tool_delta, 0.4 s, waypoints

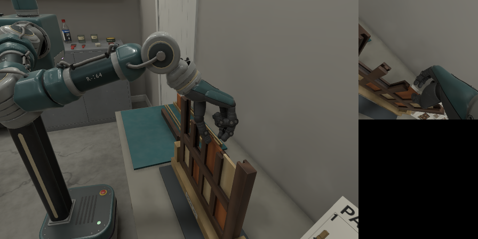R 87 278 402, 13 96 -25, 95 -4 32, 21, tips 15 29 125, 23 65 126, 6 65 126, -10 41 66, -21 39 59. Base. Camera 571, 1 51 86, 100 -1 0

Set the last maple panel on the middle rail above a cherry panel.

R637559437502505499499t500500500i500500500m500500500r500500500l500500500 B500500500
